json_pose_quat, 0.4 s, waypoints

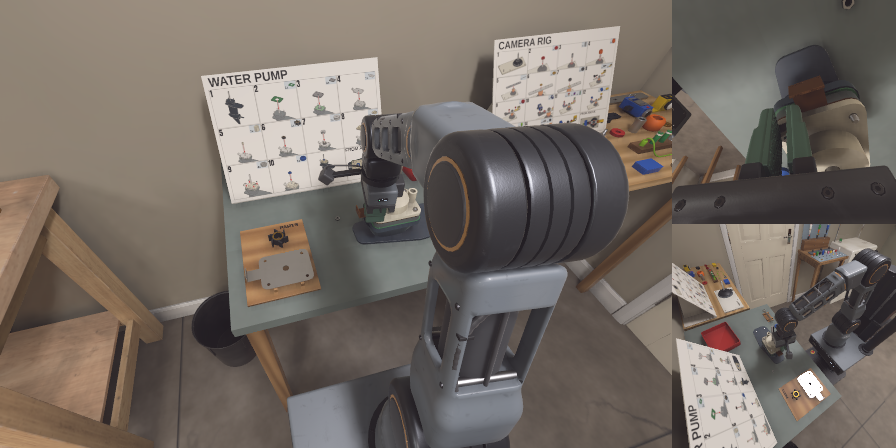R 447 -46 96, 0 0 -100, 99 -17 0, 9. Base. Head -14 49. Camera 16 147 590, 64 -16 -75, -25 -97 0
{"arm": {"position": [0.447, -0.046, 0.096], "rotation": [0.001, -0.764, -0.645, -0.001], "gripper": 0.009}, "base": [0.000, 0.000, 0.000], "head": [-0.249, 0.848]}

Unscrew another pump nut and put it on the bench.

{"arm": {"position": [0.434, -0.051, 0.097], "rotation": [0.001, -0.374, -0.928, -0.002], "gripper": 0.000}}
